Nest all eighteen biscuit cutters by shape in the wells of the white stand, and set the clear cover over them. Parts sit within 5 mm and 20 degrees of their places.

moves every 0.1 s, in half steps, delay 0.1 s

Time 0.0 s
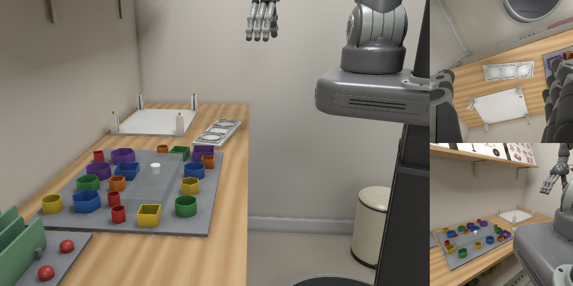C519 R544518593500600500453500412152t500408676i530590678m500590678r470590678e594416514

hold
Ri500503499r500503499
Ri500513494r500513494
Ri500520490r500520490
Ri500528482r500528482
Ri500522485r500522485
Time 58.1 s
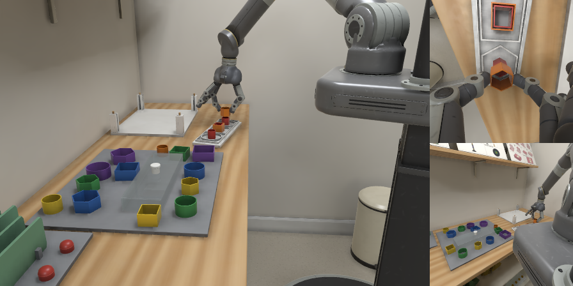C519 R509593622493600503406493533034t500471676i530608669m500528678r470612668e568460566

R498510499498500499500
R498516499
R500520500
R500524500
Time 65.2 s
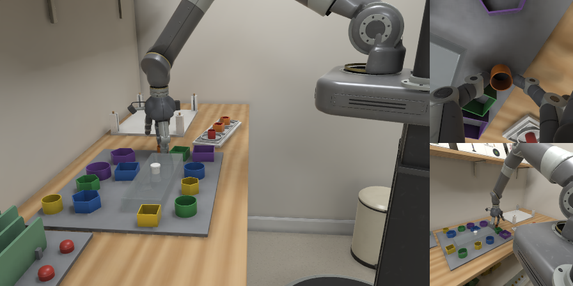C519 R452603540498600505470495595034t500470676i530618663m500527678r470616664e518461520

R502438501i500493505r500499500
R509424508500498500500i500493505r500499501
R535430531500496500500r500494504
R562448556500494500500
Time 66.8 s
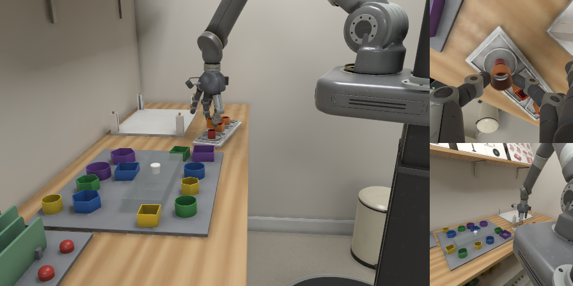C519 R494593579498600504457495590034t500470676i530608669m500528678r470609669e546446542

hold
hold
R498506499
R498512499
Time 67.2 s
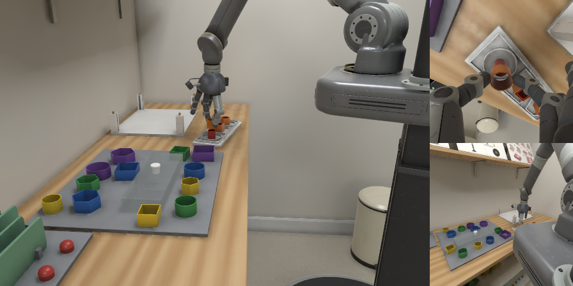C519 R494594579498600504457495590034t500470676i530608669m500528678r470609669e546446542

R498518499
R500520500
R500522500
R500526500501500503500
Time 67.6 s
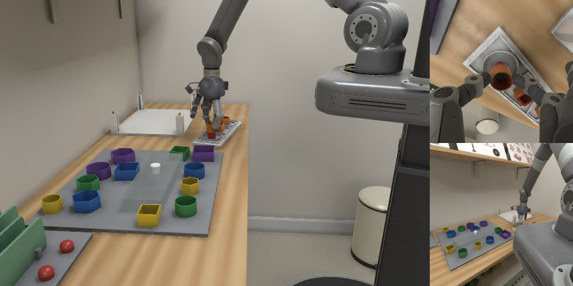C519 R494598579498600504457495590034t500470676i530608669m500528678r470609669e544449543

R500526500
R502522501
R500516500
R501512498
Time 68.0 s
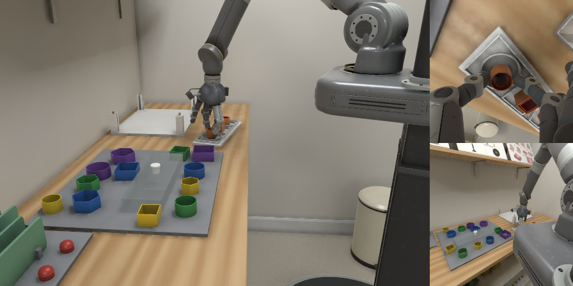C519 R494603579497600504457495590034t500470676i530608669m500528678r470609669e542452545

hold
hold
hold
Rt500503499m500496499r500499501
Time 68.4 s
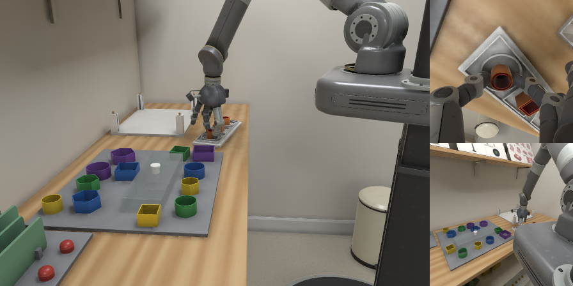C519 R494604579497600505457495590034t500470676i530608669m500528678r470609669e542452545

Rt500501500m500499500r500499500
Rt500499500m500501500r500500499
Rt500498500m500502500r500501499
Rt500496500m500503500
Rt500495500m500504500r500501500
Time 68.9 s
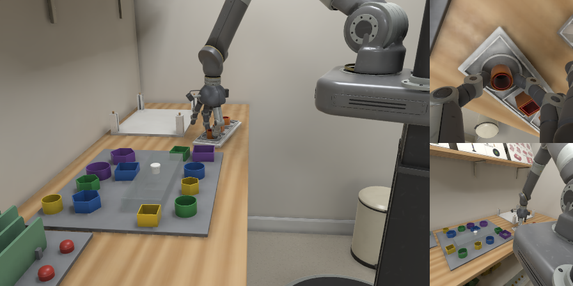C519 R494604579497600505457494590038t500468676i530608669m500530678r470609668e542452545

Rt500491500i500508495m500509500r500507495
Ri500512491r500510493
Ri500513490r500511492
Ri500510492r500509494
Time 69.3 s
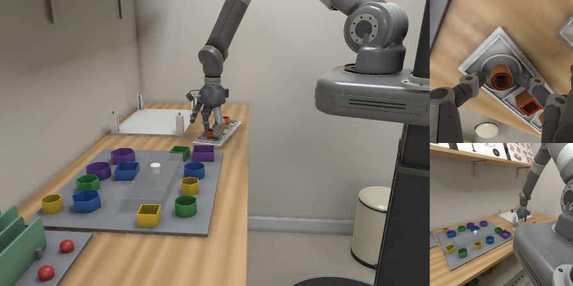C519 R494604579497600505457494590054t500461676i530618662m500538678r470618662e542452545

R500496500r500506495
R500482500
R500464496500498500500i500501499
R500454474500492500500i500501499r500504496
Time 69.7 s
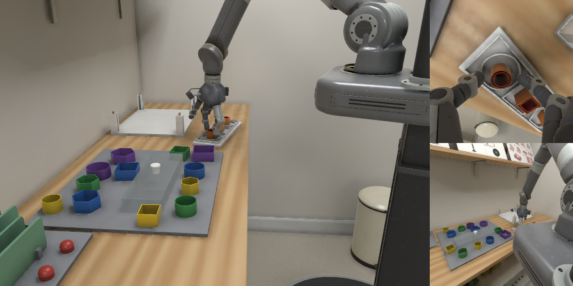C519 R494600579497600505457494590056t500460676i530624658m500539678r470621660e544449544

R498456447499486497500
R497470420499482497500
R494486401500480500500
R494496394500478500500e492476457
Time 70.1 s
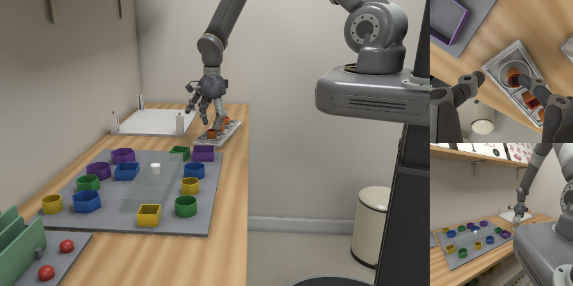C519 R493593562496600504446494584056t500460676i530624657m500539678r470621660e545441534

R493500391498478499500
R490500392498478499500
R490500392500478500500
R488500393500478500500
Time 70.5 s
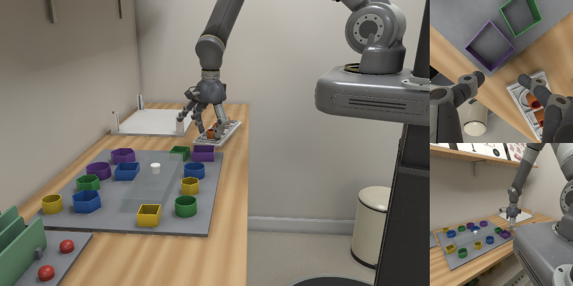C519 R491593542496600504434494575056t500460676i530624657m500539678r470621660e542438527

R487500394498480499500
R481500396498480499500
R479500394500478500500
R477500395500478500500
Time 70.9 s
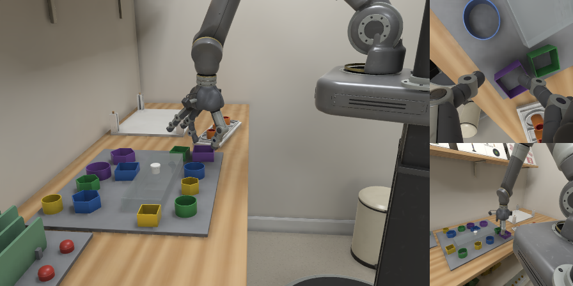C519 R487593515495600503421494561056t500460676i530624657m500539678r470621660e536436511

R474500396500478500500
R471500396500478500500
R468500397500478500500e479510458
R467500399498478499500e479514463
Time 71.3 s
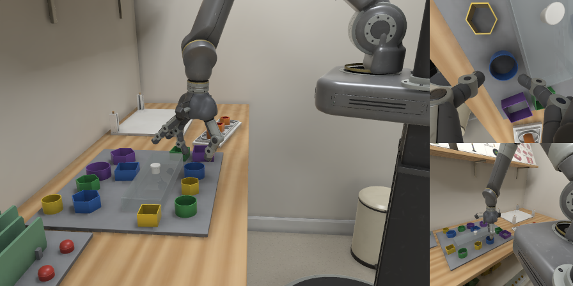C519 R482593495495600503413494549056t500460676i530624657m500539678r470621660e533436501

R463500401498478499500e478516460
R460500399500478500500e476518459
R459500400500478500500e476520459
R459500400499478502500e475522458
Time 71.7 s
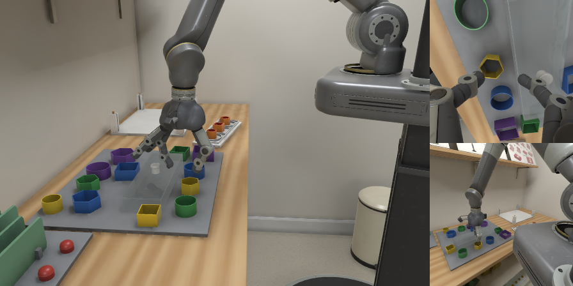C519 R473593470496600502405495532056t500460676i530624657m500539678r470621660e526441490

R457500404499478502500
R454500404500480500500
R456502406500480500500
R460504418499482502500
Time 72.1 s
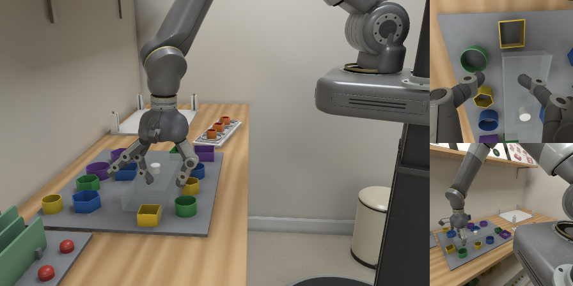C519 R463593448496600501401495516056t500460676i530624657m500539678r470621660e520448480

R466508434499484502500
R479512456499488502500
R489518476499492502500
R495512492
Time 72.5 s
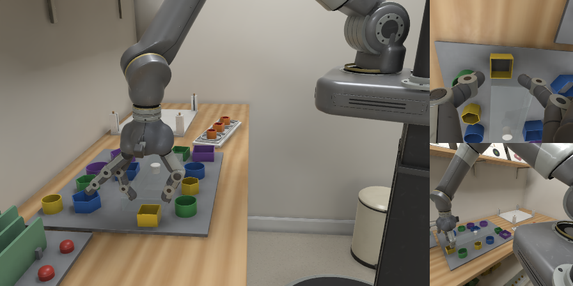C519 R458595438495600501400495507056t500460676i530624657m500539678r470621660e517453476

hold
hold
hold
R502512501
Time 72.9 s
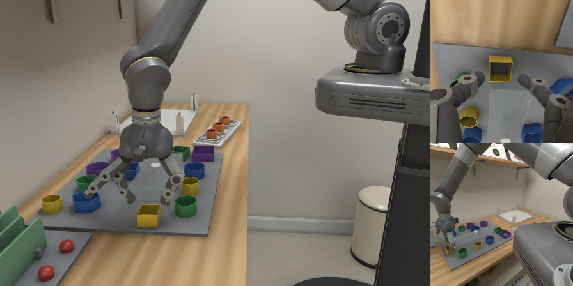C519 R457596438495600500400495506056t500460676i530624657m500539678r470621660e516454475

R502524501
R500530500
R500530500
R500524500
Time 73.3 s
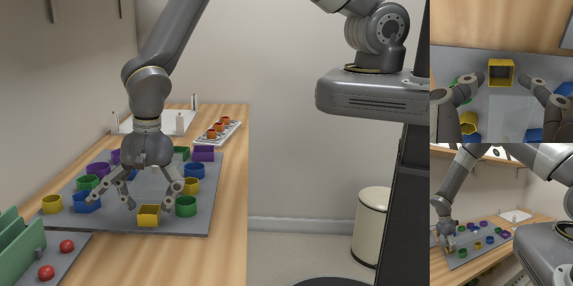C519 R458602438495600500400495506056t500460676i530624657m500539678r470621660e514458474

R500518500
R502510501
hold
hold
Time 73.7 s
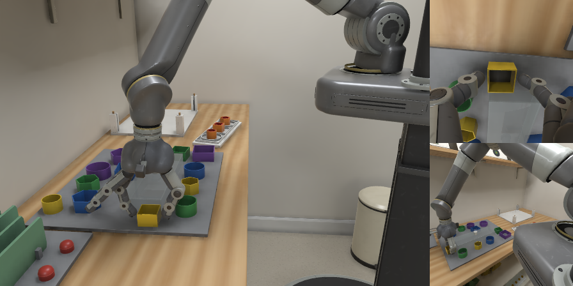C519 R458605438495600500400495506056t500460676i530624657m500539678r470621660e513460473

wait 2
Rt500505500m500495500r500503497
hold
Rt500505500m500495500
Rt500505500m500494500
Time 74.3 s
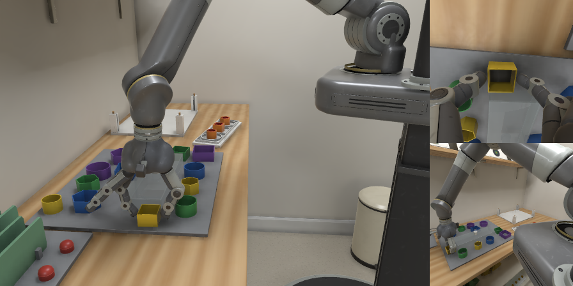C519 R458605438495600500400495506048t500463676i530624657m500534678r470621661e513459473

Rt500505500m500494500
Rt500505500m500495500
Rt500502499i500499501m500497499
Rt500503499i500494505m500494498r500501499
R499490502i500493506r500498501
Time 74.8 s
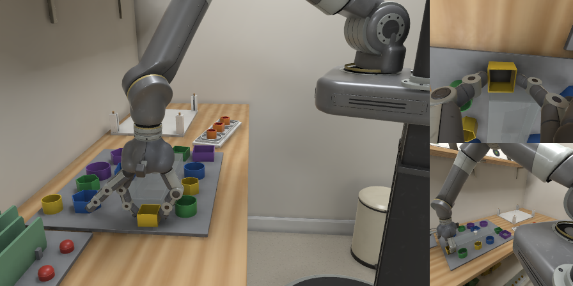C519 R458605438495600500400495506043t500466676i530623658m500532678r470620661e513459473

R500472500t500505499i500492506m500493498r500497502
R501450506500502500500i500492506r500498501
R503434514501508498500i500492506r500501499
R510436537500516500500
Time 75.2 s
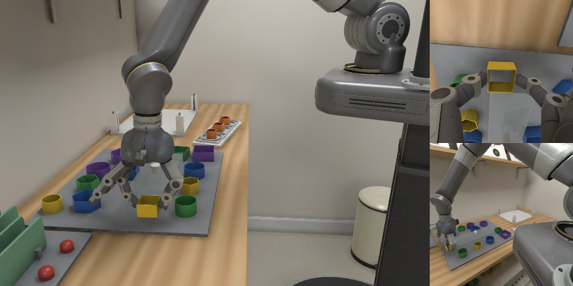C519 R458595439495600501401495509042t500466676i530613666m500531678r470612668e517453476

R520460572500526500500i500495503r500504497
R528482598501532498500
R528494605499534497500e522472552
R528498605498534499500e520476551
